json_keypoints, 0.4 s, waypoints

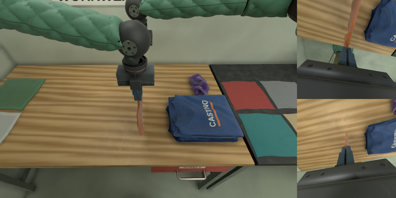R 734 40 1121, 0 0 -100, 1 -100 0, 3. L 492 38 1121, 0 -1 -100, 0 -100 1, 4. Base. Head 0 48. Camera 144 1 1503, 66 0 -75, 0 -100 0
{"right": {"points": [734.2, 39.6, 1241.3, 734.0, 51.0, 1121.3, 734.1, 28.3, 1121.3]}, "left": {"points": [491.8, 38.2, 1241.4, 491.9, 25.8, 1121.5, 491.8, 49.5, 1121.4]}, "base": [0.0, 0.0, 0.000], "head": [-0.002, 0.839]}

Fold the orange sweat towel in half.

{"right": {"points": [734.5, 39.7, 1241.3, 734.5, 49.8, 1121.3, 734.7, 29.7, 1121.3]}, "left": {"points": [491.5, 38.2, 1241.5, 491.5, 27.4, 1121.6, 491.4, 48.0, 1121.5]}}
